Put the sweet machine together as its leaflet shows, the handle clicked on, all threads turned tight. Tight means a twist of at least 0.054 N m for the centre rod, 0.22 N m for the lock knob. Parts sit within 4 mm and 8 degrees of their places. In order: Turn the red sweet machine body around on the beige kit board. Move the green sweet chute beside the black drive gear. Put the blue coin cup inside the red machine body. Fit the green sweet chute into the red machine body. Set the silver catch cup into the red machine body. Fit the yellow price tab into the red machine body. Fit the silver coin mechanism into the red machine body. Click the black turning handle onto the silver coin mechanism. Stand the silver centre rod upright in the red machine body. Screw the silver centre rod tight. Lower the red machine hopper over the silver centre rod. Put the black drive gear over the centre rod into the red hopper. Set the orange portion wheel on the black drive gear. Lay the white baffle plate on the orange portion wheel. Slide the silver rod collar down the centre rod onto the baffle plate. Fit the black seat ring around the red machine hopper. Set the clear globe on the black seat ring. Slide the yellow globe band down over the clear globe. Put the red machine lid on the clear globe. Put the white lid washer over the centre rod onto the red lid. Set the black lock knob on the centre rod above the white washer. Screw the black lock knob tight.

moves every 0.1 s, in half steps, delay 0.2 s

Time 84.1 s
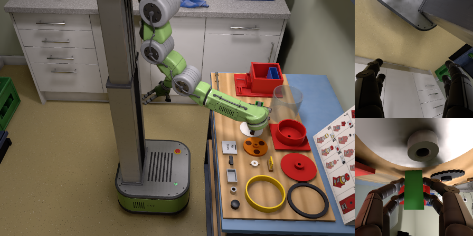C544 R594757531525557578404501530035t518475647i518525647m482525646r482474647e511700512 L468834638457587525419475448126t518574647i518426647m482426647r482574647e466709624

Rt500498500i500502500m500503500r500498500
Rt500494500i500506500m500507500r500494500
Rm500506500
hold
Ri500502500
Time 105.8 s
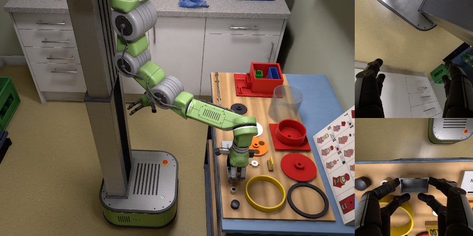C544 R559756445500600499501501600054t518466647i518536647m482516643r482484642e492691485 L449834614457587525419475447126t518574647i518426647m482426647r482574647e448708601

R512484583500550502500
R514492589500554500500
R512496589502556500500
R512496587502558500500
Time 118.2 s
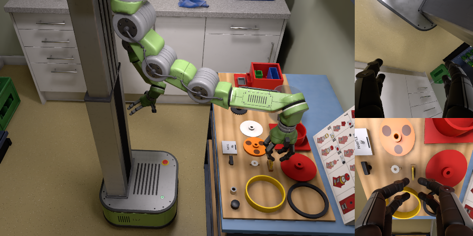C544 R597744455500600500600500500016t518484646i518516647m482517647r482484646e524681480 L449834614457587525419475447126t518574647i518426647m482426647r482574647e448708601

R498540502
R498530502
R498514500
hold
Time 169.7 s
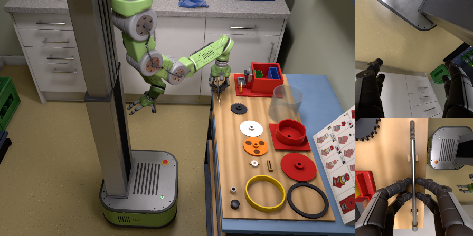C544 R553763578500600500400500501006t519488646i518511646m482510647r482488647e496699527 L449835614457587525419475447126t518574647i518426647m482426647r482574647e449708600

Rt500527485i500465477m500464476r500537476
R500498500
Rt500525486r500535477
R498494500m500464476
R498486498
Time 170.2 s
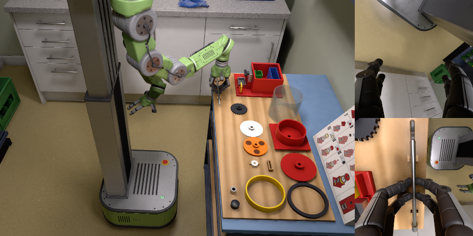C544 R553763578500600500400500501003t519490645i518510645m482509646r482490646e496699527 L449835615457587525419475447126t518574647i518426647m482426647r482574647e449708600

R500476498
R500466498
R498452498
R498446498
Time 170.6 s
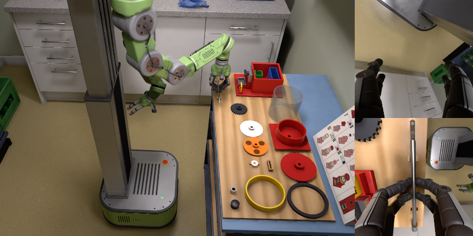C544 R553759578500600500400500501003t519490645i518510645m482509646r482490646e496698527 L449835615457587525419475447126t518574647i518426647m482426647r482574647e449708600

R498462498
hold
hold
hold
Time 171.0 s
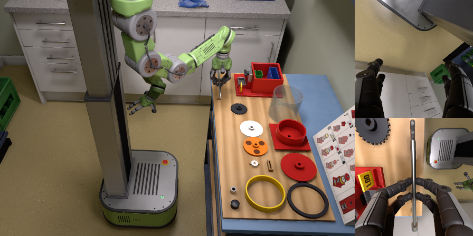C544 R553752578500600500400500501003t519490645i518510645m482509646r482490646e496696527 L449835615457587525419475447126t518574647i518426647m482426647r482574647e449708600

R506486501508520495500
R514474501517542492500
R516468501521552492500
R516470501523554492500
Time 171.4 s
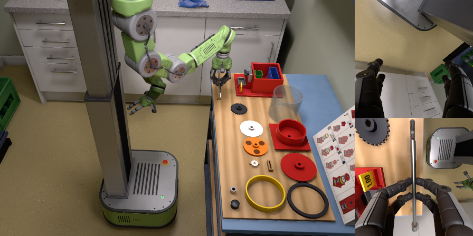C544 R554750578502600504401502510003t519490645i518510645m482509646r482490646e495697525 L449835615457587525419475448126t518574647i518426647m482426647r482574647e449708600

R516468501524554494500
R516468501524552496500
R516470503526550500500
R516470503528550499500
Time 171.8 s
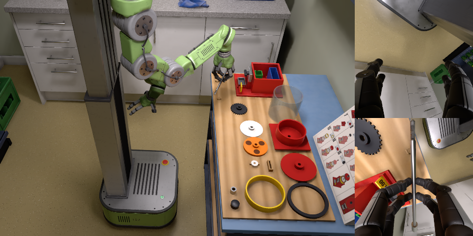C544 R559743579512597519415500552003t519490645i518510645m482509646r482490646e492698521 L449834614457587525419475447126t518574647i518426647m482426647r482574647e449708600

R516470501528550501500
R516468501528548503500
R516470503531548505500
R514472503531548507500
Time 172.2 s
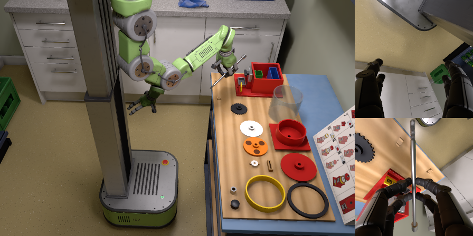C544 R563737580519593531436488576003t519490645i518510645m482509646r482490646e490699517 L449835614457587525419475447126t518574647i518426647m482426647r482574647e449708600

R516470501533546509500e489512485 Le502500500
R516470501533544509500
R516470503533544511500
R516470503535544513500
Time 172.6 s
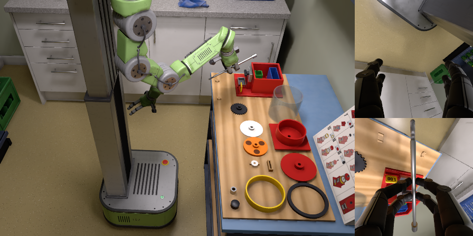C544 R566731581527586544466466587003t519490645i518510645m482509646r482490646e487700514 L449835614457587525419475447126t518574647i518426647m482426647r482574647e450708600

R516472501535542515500
R516470501537540515500
R516470503538538517500
R516470503538536519500
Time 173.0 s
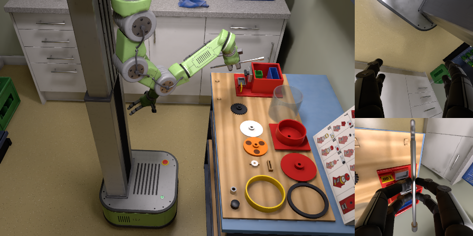C544 R571725582534576555498442581003t519490645i518510645m482509646r482490646e485701511 L449834614457587525419475447126t518574647i518426647m482426647r482574647e450708600

R516470503540536520500
R516472503540534520500
R514472503540532520500
R516470503542532522500
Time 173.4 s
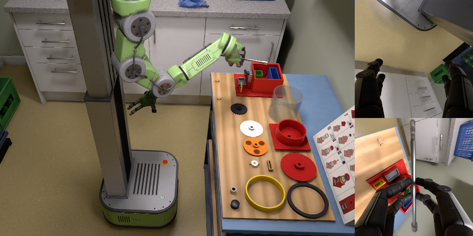C544 R575719583540565565528424558003t519490645i518510645m482509646r482490646e484701509 L449834614457587525419475447126t518574647i518426647m482426647r482574647e450708600

R516472503542530524500
R516472503543528526500
R516472503543524526500
R516472503545524526500
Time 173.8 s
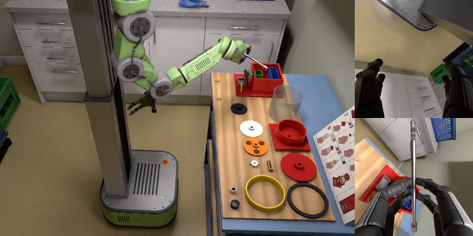C544 R579712585546549574555419520003t519490645i518510645m482509646r482490646e483702508 L449834614457587525419475447126t518574647i518426647m482426647r482574647e450708600

R516472503545522526500
R514472503545520528500
R516470503545518530500
R516472503545516530500
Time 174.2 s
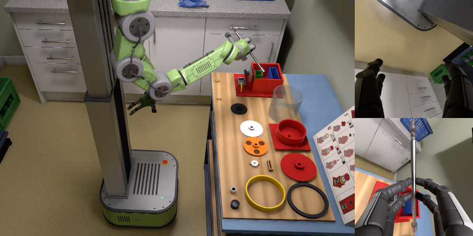C544 R582707586549536579569429489003t519490645i518510645m482509646r482490646e483702507 L449834614457587525419475447126t518574647i518426647m482426647r482574647e450708600

R516472503547512530500
R516470503547510530500
R518470504547510530500
R516472505547508530500
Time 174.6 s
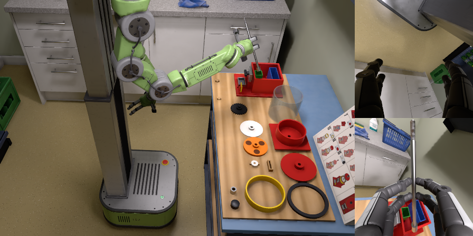C544 R587700587551518584582459459003t519490645i518510645m482509646r482490645e484702507 L449834614457587525419475447126t518574647i518426647m482426647r482574647e450708600

R516472503547506532500
R516472503543504530500
R510482501528502518500
R500494500511500507500
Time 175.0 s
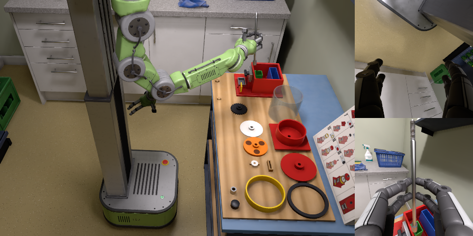C544 R591693588553502585585495447003t519490645i518510645m482509646r482490645e486702508 L449834614457587525419475447126t518574647i518426647m482426647r482574647e450708600

hold
R498496498500500498500
R498498498
hold
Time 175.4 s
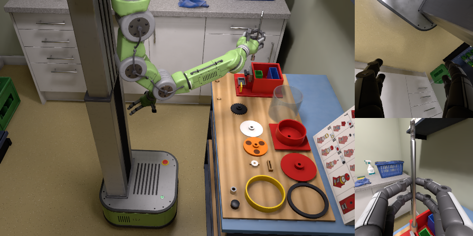C544 R591693588553500585585500447003t519490645i518510645m482509646r482490645e486702508 L449834614457587525419475447126t518574647i518426647m482426647r482574647e450708600

B501500500
R498498500 B508499500
B521499500
B535499500
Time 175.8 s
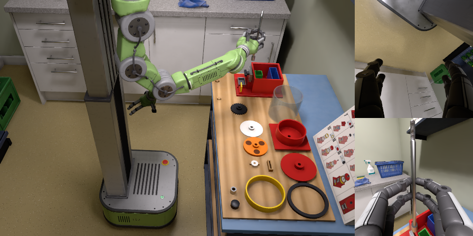C544 R591693588553500585585499447003t519490645i518510645m482509646r482490645e487703508 L449834614457587525419475447126t518574647i518426647m482426647r482574647e451708600

B541499500
B538499501
B528499501
B513499500
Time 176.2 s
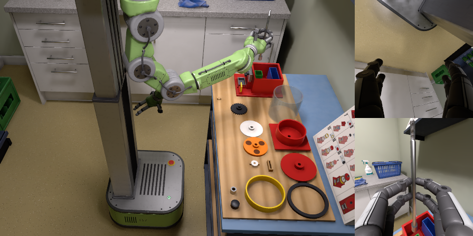C544 R606693587553500585585499447003t519490645i518510645m482509646r482490645e503702507 L463834614457587525419475448126t518574647i518426647m482426647r482574647e466708599

hold
hold
hold
hold
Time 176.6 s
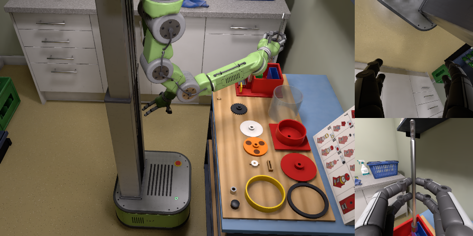C544 R611693587553500585585499447003t519490645i518510645m482509646r482490645e505703506 L468834613457587525419475447126t518574647i518426647m482426647r482574647e468708599

hold
hold
hold
hold
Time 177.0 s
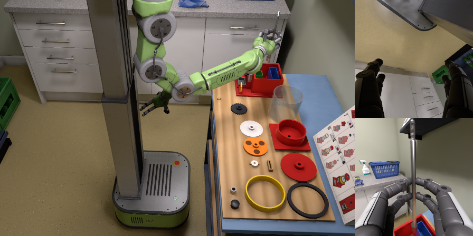C544 R611693587553500585585499447003t519490645i518510645m482509646r482490645e506702507 L468835613457587525419475447126t518574647i518426647m482426647r482574647e469708599

hold
hold
R498514498 L500500500
R500532496
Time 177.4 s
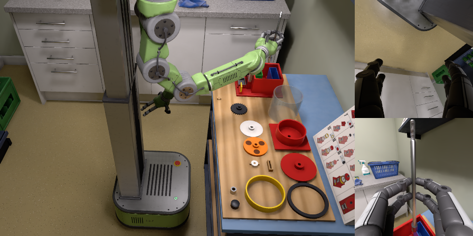C544 R610692587553500585585499447003t519490645i518510645m482509646r482490645e506703507 L468834613457587525419475447126t518574647i518426647m482426647r482574647e469708599

R500540496
R498536496
R496528498
R496516498
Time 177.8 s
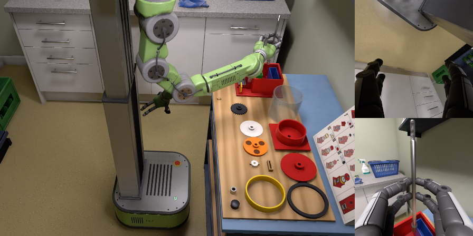C544 R611700586553500585585499447003t519490645i518510645m482509646r482490645e505704506 L468835613457587525419475447126t518574647i518426647m482426647r482574647e469708599

R496508500
R498504500
R500504500
R500504498
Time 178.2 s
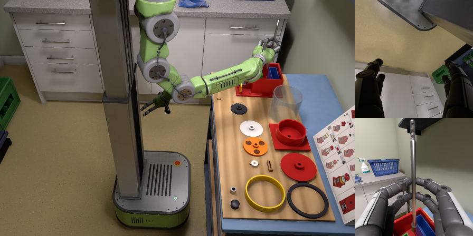C544 R610703586553500585585499447003t519490645i518510645m482509646r482490645e505705506 L468835613457587525419475447126t518574647i518426647m482426647r482574647e469708599

hold
R498502498
hold
hold
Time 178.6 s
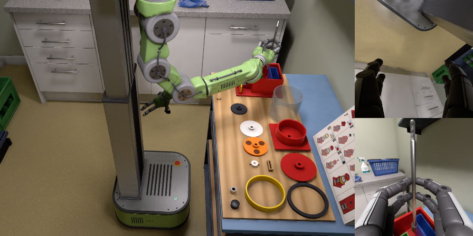C544 R610704586553500585585499447003t519490645i518510645m482509646r482490645e505705506 L468835613457587525419475447126t518574647i518426647m482426647r482574647e469708599

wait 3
R498498500
hold
hold
R498498500
hold
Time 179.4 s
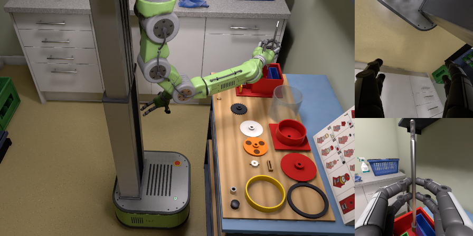C544 R610704587553500585585499447003t519490645i518510645m482509646r482490645e505705506 L468835613457587525419475447126t518574647i518426647m482426647r482574647e469708599

R498500500
R500510498
R502524500
R502540500
R500552500
R500558498
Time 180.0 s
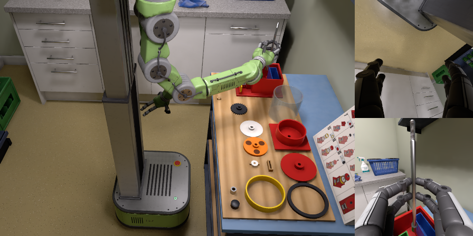C544 R611708587553500585585499447003t519490645i518510645m482509646r482490645e506706506 L468835613457587525419475447126t518574647i518426647m482426647r482574647e469708599

R500558498
R498544498
R498528498
R498512498
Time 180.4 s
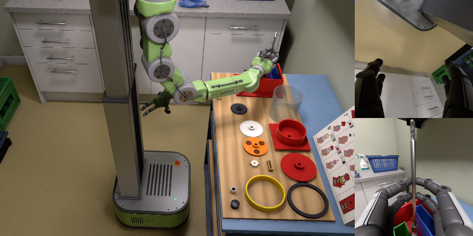C544 R611720587553500585585499447003t519490645i518510645m482509646r482490645e507707507 L468835613457587525419475447126t518574647i518426647m482426647r482574647e469708599

hold
hold
hold
hold
R498504500
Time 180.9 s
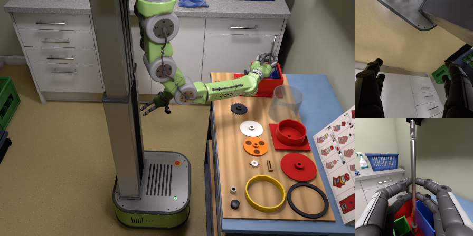C544 R611722587553500585585499447003t519490645i518510645m482509646r482490645e507708507 L468835613457587525419475447126t518574647i518426647m482426647r482574647e469708599

R498510500t500519490i500473485m500471483r500528484
R498508500t500507497i500490496m500489495r500510495
R498502498t500499500i500501500m500501500r500499500
Rt500499500m500501500
Rt500498500i500501500m500501500r500499500
